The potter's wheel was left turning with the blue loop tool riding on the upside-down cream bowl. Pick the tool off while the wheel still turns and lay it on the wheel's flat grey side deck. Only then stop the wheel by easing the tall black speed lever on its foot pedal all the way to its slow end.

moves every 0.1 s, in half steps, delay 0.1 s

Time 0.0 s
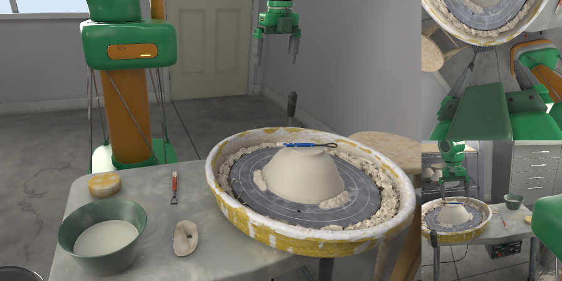C527 R546546464500600499403500475094e519418479

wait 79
R505504481500494500497
R509512459500486500491
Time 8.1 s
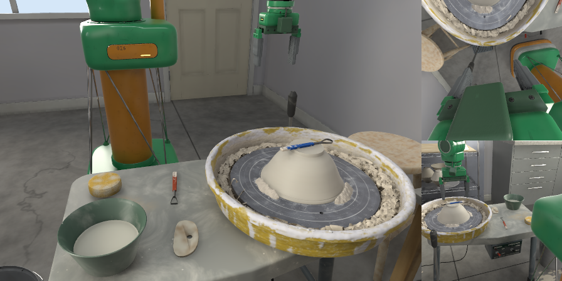C527 R546546464500600499403500475094e519418479

R511518440500480500500
R515524425500476500492
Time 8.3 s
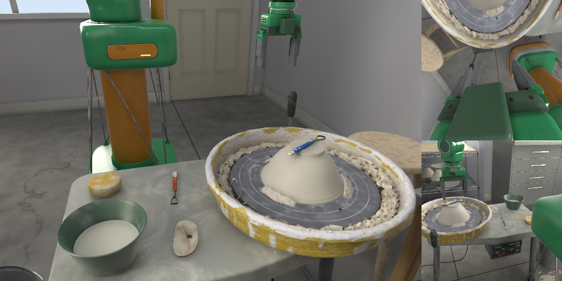C527 R547547459500600500405500470085e519420475

R520528412500470500500
R522530403498468499492
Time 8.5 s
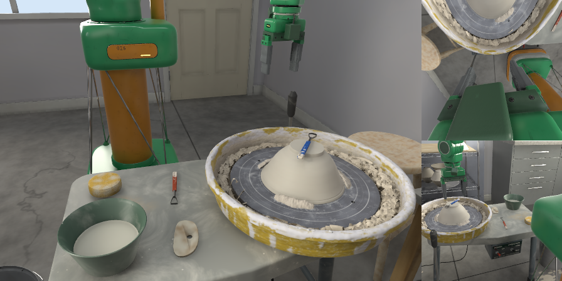C527 R548549452499600500408499462077e520423468

R521536400498466499500
R520538399500466497493
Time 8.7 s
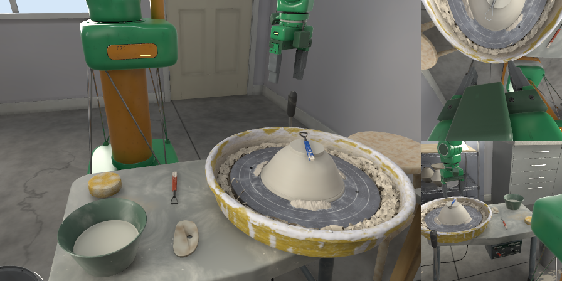C527 R550553441499600500413500451069e520428459

R521538400500466497500
R522540403498468499496
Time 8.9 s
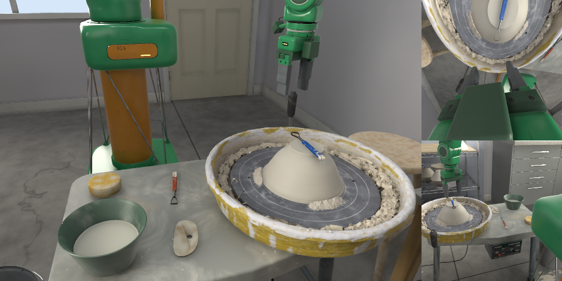C527 R553557431500600501420500440062e520434450

R520536415498474499500
R514534430498482499500
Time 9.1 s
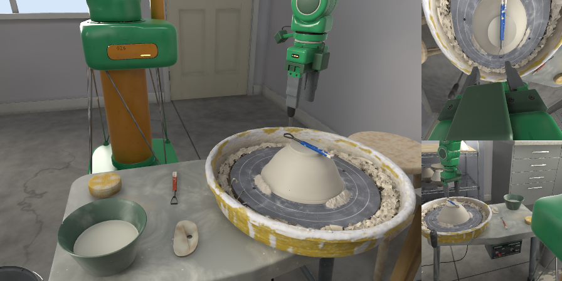C527 R555561420500600501428501431058e521440443

R513522447497490498500
R508518466
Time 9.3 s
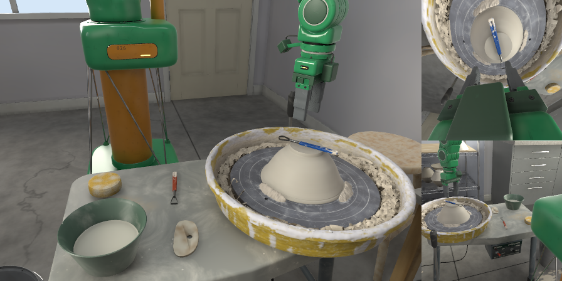C527 R556564412500600501433501426058e522446438

R505508484
hold
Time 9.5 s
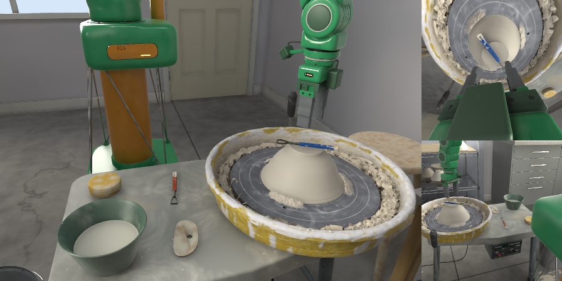C527 R557567408500600501434501425058e522449436

hold
hold
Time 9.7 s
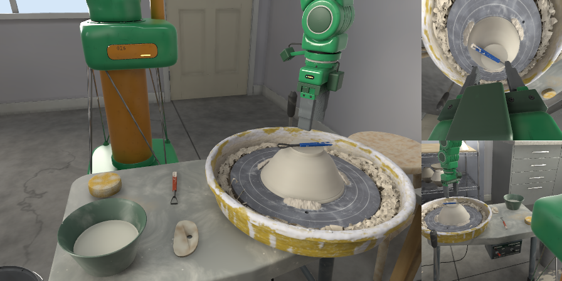C527 R558567408500600500434501425058e522449436

hold
hold
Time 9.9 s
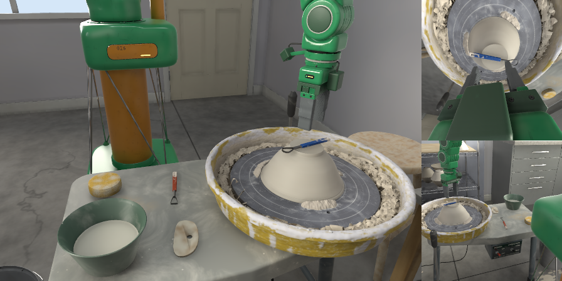C527 R558567408500600500434500425058e522449436

hold
hold
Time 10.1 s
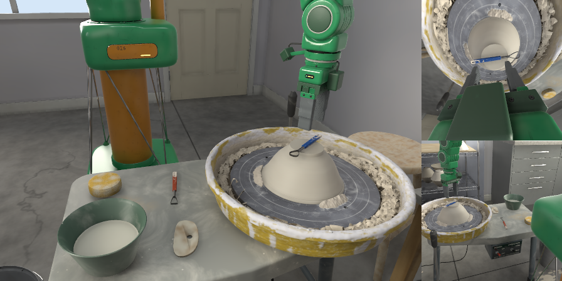C527 R558567408501600500434500425058e522449436

hold
hold
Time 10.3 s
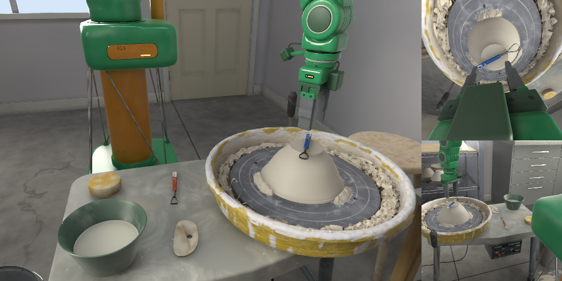C527 R558567408501600500434500425058e522449436

hold
hold
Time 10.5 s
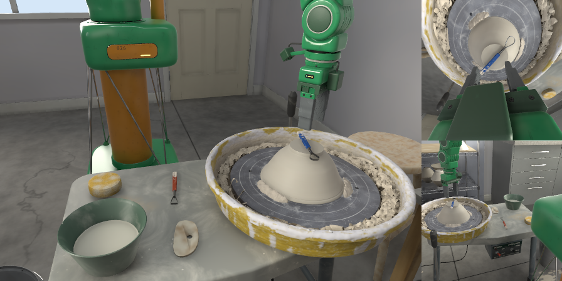C527 R558567408501600500434500425058e522449436

hold
hold
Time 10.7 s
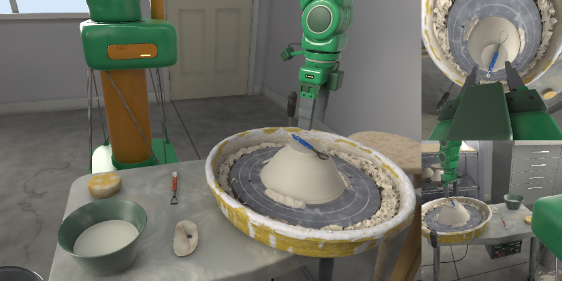C527 R558567408501600500434500425058e522449436

hold
hold
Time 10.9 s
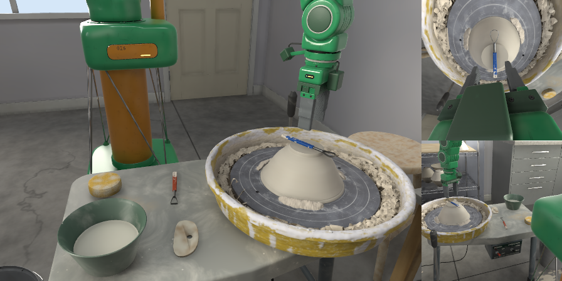C527 R558567408501600500434500425058e522449436

hold
hold
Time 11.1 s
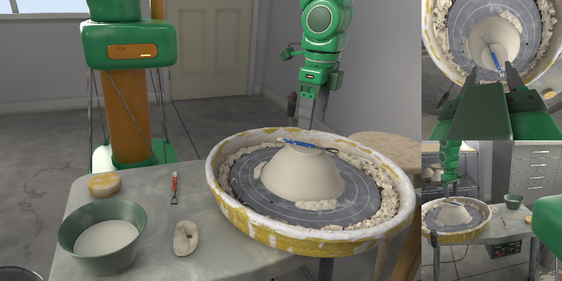C527 R558567408501600500434500425058e522449436

hold
hold
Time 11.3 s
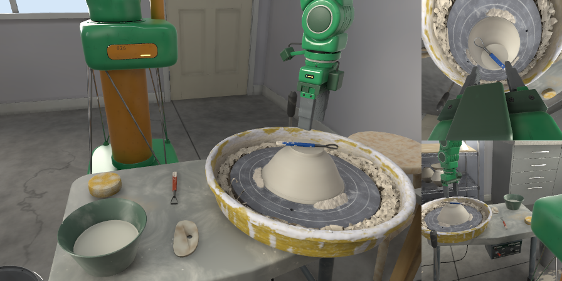C527 R558567408501600500434500425058e522449436

hold
hold
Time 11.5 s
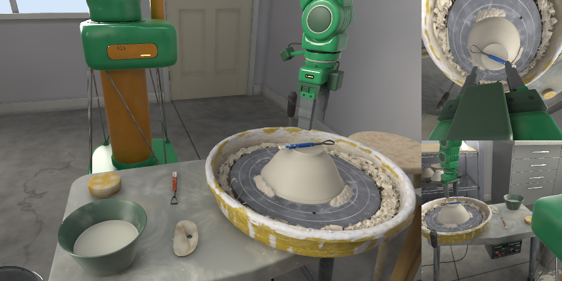C527 R558567408501600500434500425058e522449436

R498520496
R496540495499500502500
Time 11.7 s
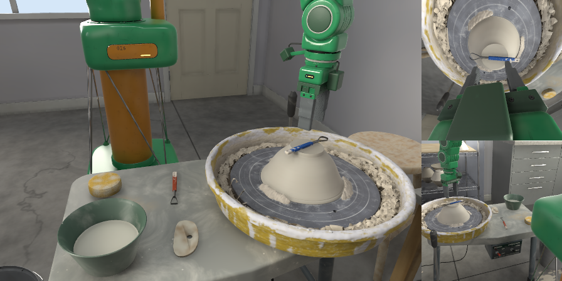C527 R558567408501600500434500425058e522449436

R495548494
R495544494
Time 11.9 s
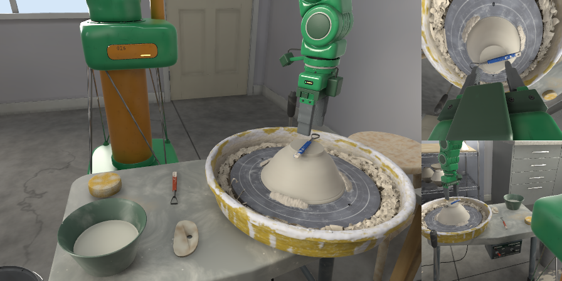C527 R557571407500600500434500425058e523453436

R495536496
R498524499
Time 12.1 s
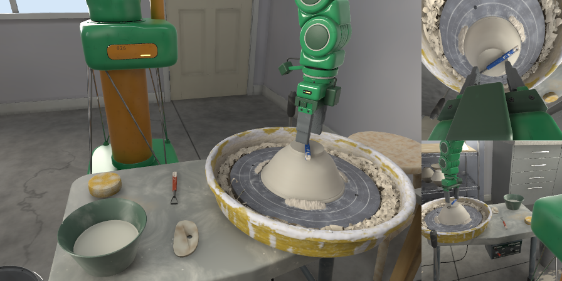C527 R557576406500600500434500425058e524457435

R500512500
hold
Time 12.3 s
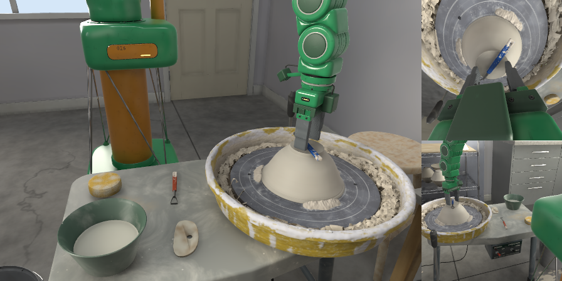C527 R557579406500600500434500425058e524459434

R501498498500500500460
R501498498500500500460
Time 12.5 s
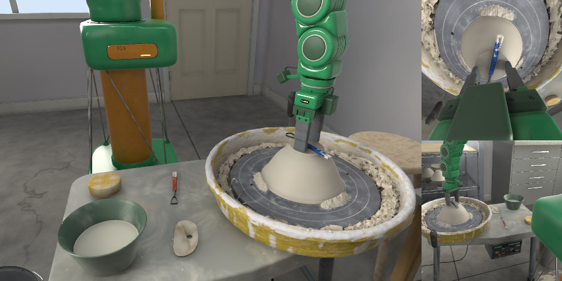C527 R557580406500600500434500425058e524460434

R500498500500500500460
R500498500500500500460
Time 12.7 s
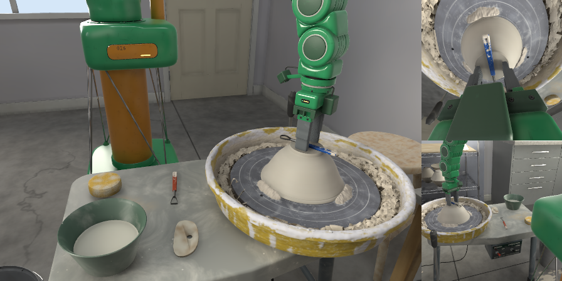C527 R557579406500600500434500425040e525460434

hold
hold
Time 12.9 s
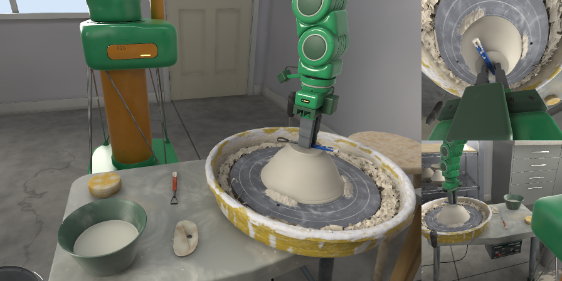C527 R557579406500600500434500425011e524460434

R500498500
R500488500
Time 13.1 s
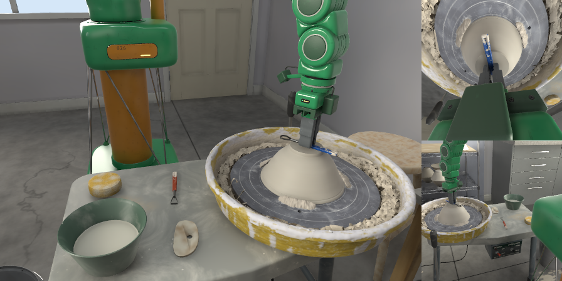C527 R557579406500600500434500425010e525460434

R500476500
R500462500
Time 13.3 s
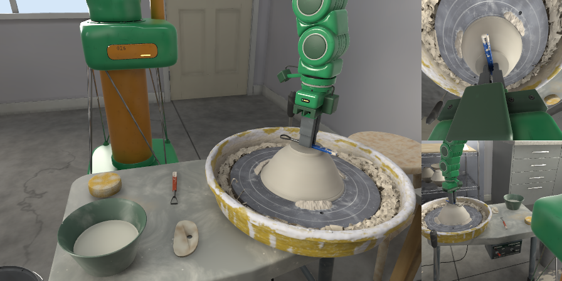C527 R557578406500600500434500425010e524459434

R500456500
R499460502
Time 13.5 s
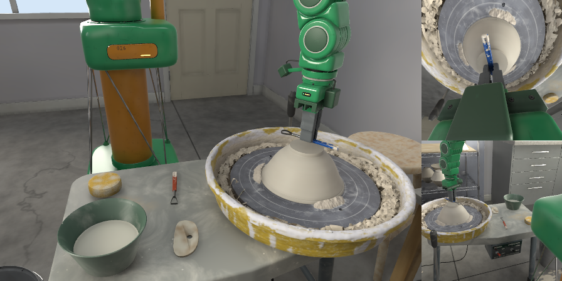C527 R557574406500600500434500425010e524455435

R499472502
R499484502
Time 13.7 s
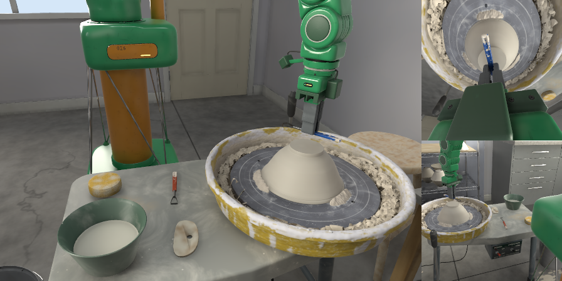C527 R557570406500600500434500425010e523452435

hold
hold
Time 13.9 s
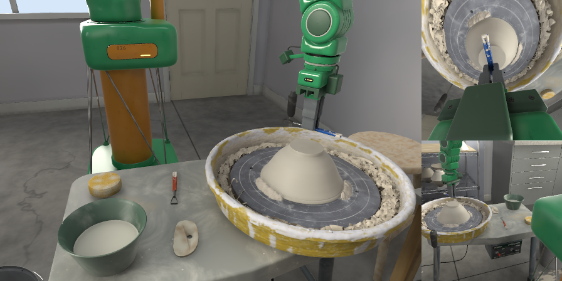C527 R557568406500600500434500425010e522450435

hold
hold
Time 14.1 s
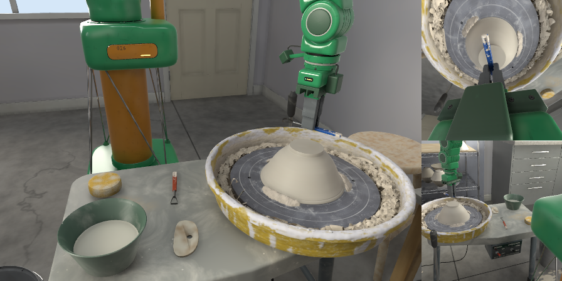C527 R557568406499600500434500425010e522450435

hold
R482500497
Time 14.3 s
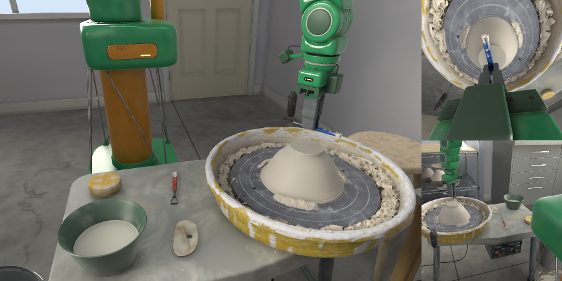C527 R557568406500600500434500425010e522450435

R461502492500502500500
R437502490500506500500
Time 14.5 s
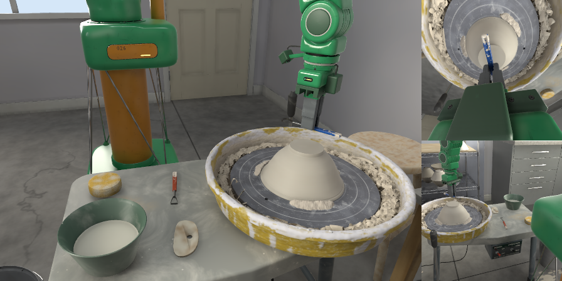C527 R555568406500600500434500425010e522450435

R423500486500508500500
R409502483500508500500
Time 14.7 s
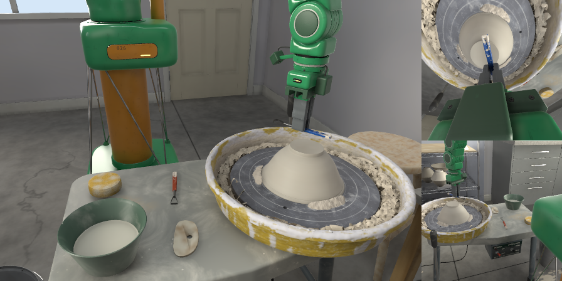C527 R549568405500600500433500426010e517448433

R401504481502508501500
R397502479502510501500
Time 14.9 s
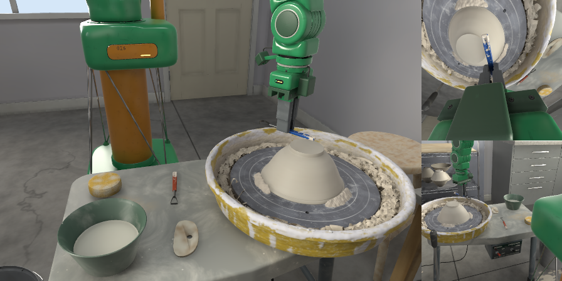C527 R539569403500600500430500428010e510446430

R396502481500510500500
R397502479500508500500
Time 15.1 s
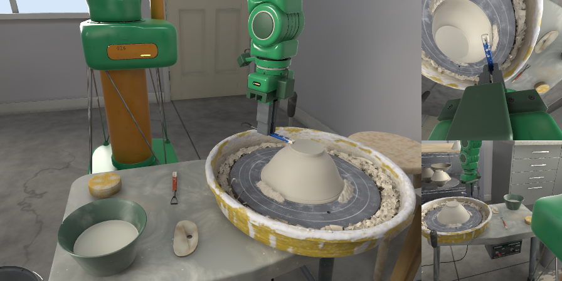C527 R528569401500600500428500431010e502445426

R398506482500508503500e417494466
R399506480499510502500
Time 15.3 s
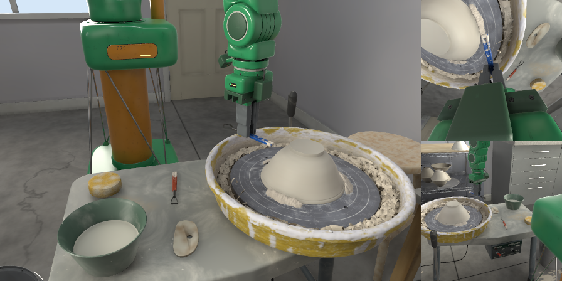C527 R517569399500600500426500433010e493443422

R399506480500510500500
R395512482502508501500
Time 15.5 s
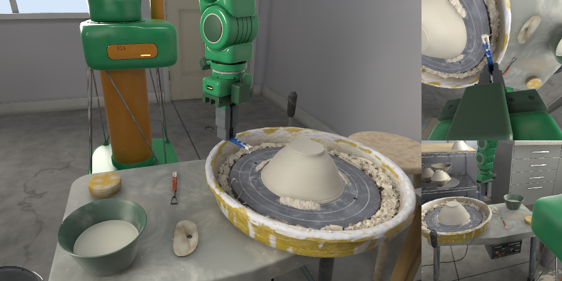C527 R506570396500600500423500436010e484443419

R399520480500508500500
R405530479499508502500
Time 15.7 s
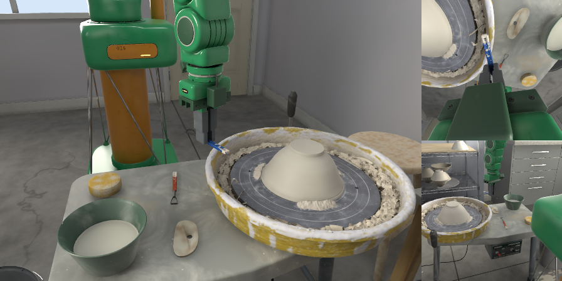C527 R494572395500600500421500438010e475443415

R408542482499510502500
R414556487500510500500
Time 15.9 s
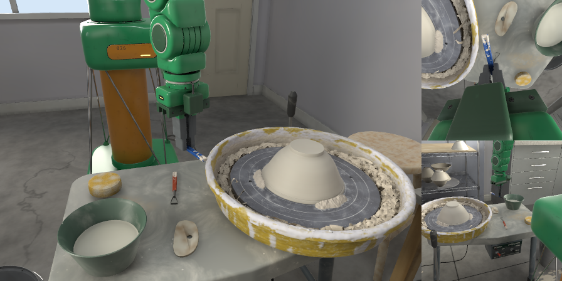C527 R484575392500600500420500441010e467445412

R424568487500508500500
R436580488499506502500
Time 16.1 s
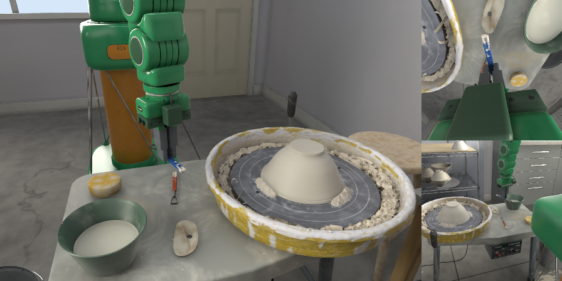C527 R475581390500600500417500444010e460450408

R448586492
R464584495
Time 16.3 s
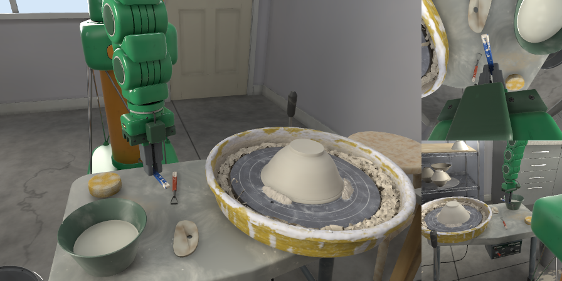C527 R467589389500600500416500446010e455458405

R477578497
R488562496
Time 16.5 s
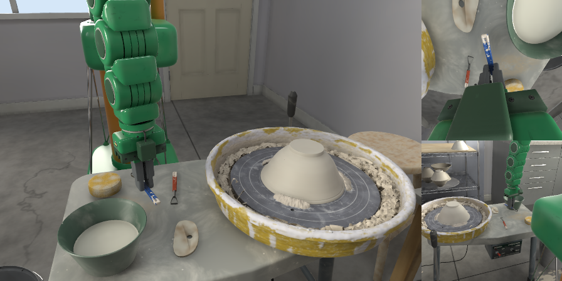C527 R463599388500600500416500446010e453466402

R494548498
R498532499
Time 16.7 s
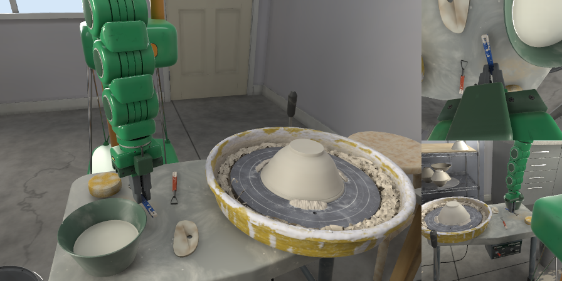C527 R462606388500600500416500446010e453473400

R498518499
R500506500500500500500
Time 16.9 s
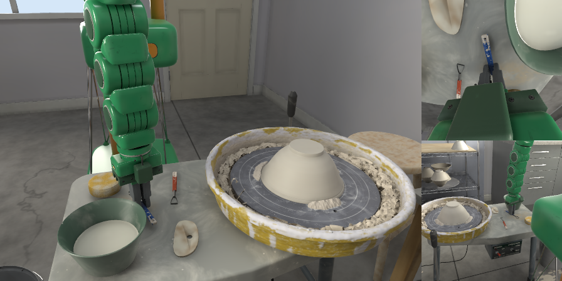C527 R461610388500600500416500446010e453477400

hold
R500500500
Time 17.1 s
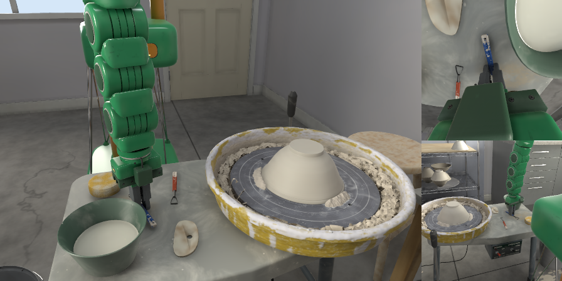C527 R461611388500600500416500446010e453477400

hold
hold
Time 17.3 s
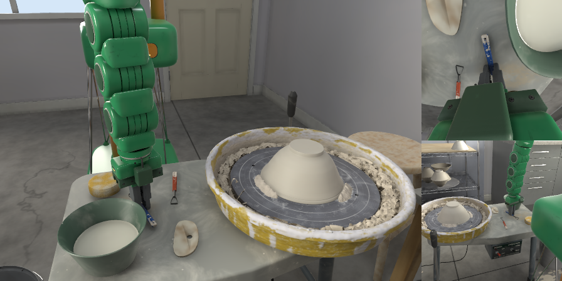C527 R461611388500600500416500446010e453477400

hold
R500504500
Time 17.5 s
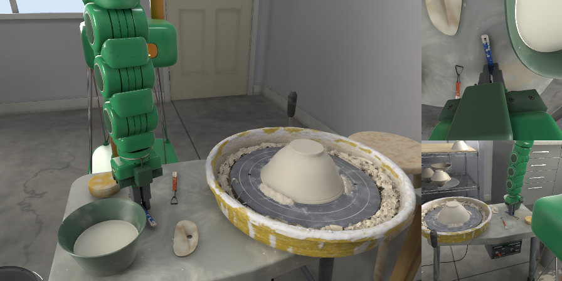C527 R461611388500600500416500446010e453478400

R500508500
R502508501
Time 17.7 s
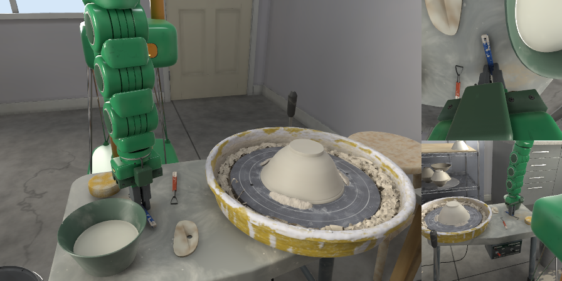C527 R461611388500600500416500446010e453478400

R502508501
R500508500
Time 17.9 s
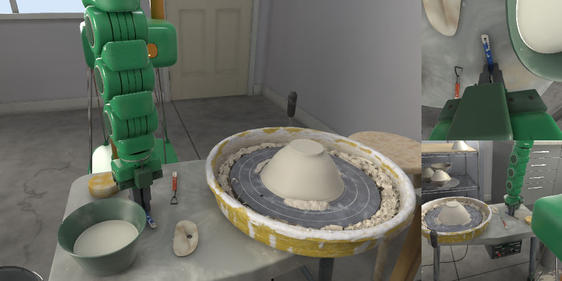C527 R461612388500600500416500446010e453479400

R499510502
R500500500
